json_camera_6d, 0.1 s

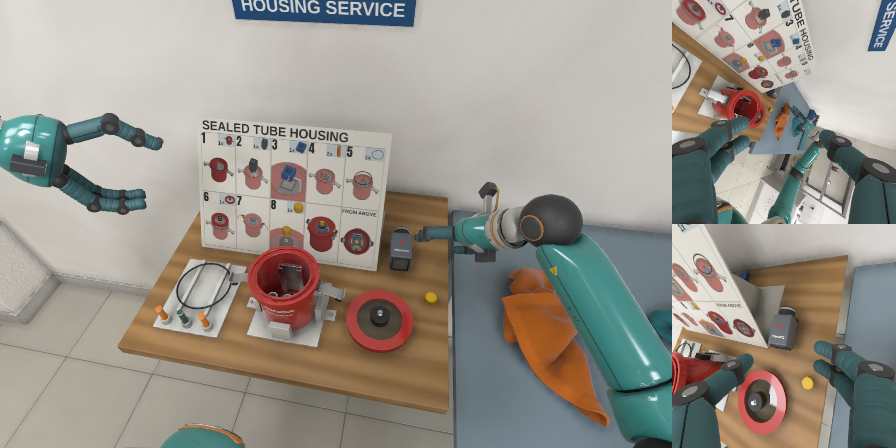R 197 31 708, -34 14 93, 94 16 32, 66, tips 0 -43 146, 12 41 147, -12 41 147. L -268 -72 520, 80 14 58, 47 -74 -47, 77, tips 0 48 146, 12 -46 147, -12 -46 147. Base. Camera 702, -3 -68 -74
{"right": {"position": [0.197, 0.031, 0.708], "rotation": [0.101, -0.978, 0.185, 0.936, 0.156, 0.317], "gripper": 0.066, "thumb": [0.000, -0.043, 0.146], "index": [0.012, 0.041, 0.147], "middle": [-0.012, 0.041, 0.147]}, "left": {"position": [-0.268, -0.072, 0.520], "rotation": [-0.362, -0.653, 0.666, 0.473, -0.744, -0.472], "gripper": 0.077, "thumb": [0.000, 0.048, 0.146], "index": [0.012, -0.046, 0.147], "middle": [-0.012, -0.046, 0.147]}, "base": [0.000, 0.000, 0.000]}

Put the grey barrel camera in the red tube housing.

{"right": {"position": [0.185, 0.019, 0.753], "rotation": [0.171, -0.937, 0.305, 0.940, 0.248, 0.234], "gripper": 0.067, "thumb": [0.000, -0.043, 0.146], "index": [0.012, 0.041, 0.147], "middle": [-0.012, 0.041, 0.147]}, "left": {"position": [-0.246, -0.079, 0.526], "rotation": [-0.441, -0.446, 0.779, 0.433, -0.866, -0.251], "gripper": 0.078, "thumb": [0.000, 0.049, 0.145], "index": [0.012, -0.047, 0.147], "middle": [-0.012, -0.047, 0.147]}, "base": [0.000, 0.000, 0.000]}
